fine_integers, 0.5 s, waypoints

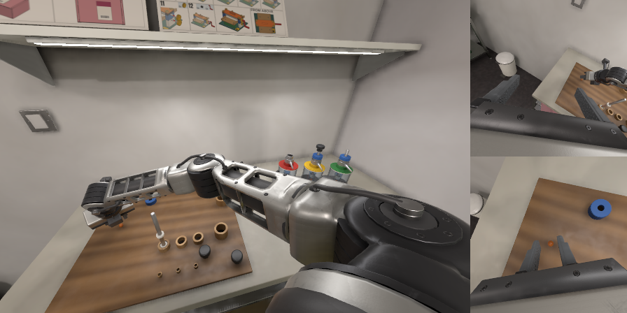R 659 -69 913, 52 -4 -85, -7 -100 0, 34. L 450 247 1169, 82 -17 -54, -20 -98 1, 110. Base. Head -48 29. Camera 101 -67 1368, 59 -65 -48, -74 -67 0
65925,-6891,91285,30019,-1070,8481,3361,45010,24708,116869,26571,-2583,14484,11000,0,0,0,-8336,4999

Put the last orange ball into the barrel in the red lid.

66195,-7047,88684,30023,-1055,8514,3361,45002,24720,116860,26566,-2580,14483,11000,13,-5,5,-8333,4998
